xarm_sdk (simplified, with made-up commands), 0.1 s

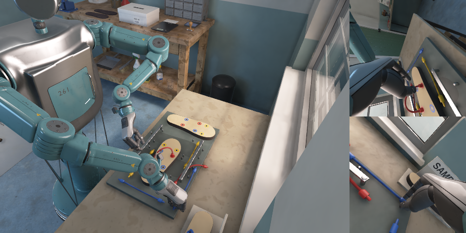R 685 -123 34, 0 1 -100, 100 0 0, 3, tips 15 31 126, 16 56 126, 6 44 75. L 456 2 119, 55 19 -81, -31 95 1, 9, tips 15 -30 124, 15 -64 125, 7 -44 74. Base. Camera 841 -498 817, -32 68 -65, 89 45 3
right.set_servo_cartesian([684.7, -123.0, 34.0, 180.0, -0.8, 90.1])
right.set_gripper_position(30)
right.move_thumb(14.5, 31.4, 126.0)
right.move_index(15.9, 55.6, 126.5)
right.move_middle(6.5, 44.0, 74.7)
left.set_servo_cartesian([456.1, 1.7, 119.3, 179.1, 35.5, -162.7])
left.set_gripper_position(82)
left.move_thumb(15.1, -29.8, 124.2)
left.move_index(15.4, -64.1, 125.1)
left.move_middle(6.7, -44.1, 73.9)
base.move(0.0, 0.0, 0.0)

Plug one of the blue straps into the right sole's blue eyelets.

right.set_servo_cartesian([685.1, -124.0, 33.0, 179.8, -0.7, 90.1])
right.set_gripper_position(0)
right.move_thumb(15.5, 43.4, 122.0)
right.move_index(16.9, 46.6, 122.5)
right.move_middle(6.5, 44.0, 71.7)
left.set_servo_cartesian([456.7, 1.6, 119.1, 179.1, 35.4, -162.7])
left.move_thumb(15.1, -29.3, 124.0)
left.move_index(15.1, -64.9, 125.2)
left.move_middle(6.6, -44.1, 74.0)
base.move(0.0, -0.1, 0.0)
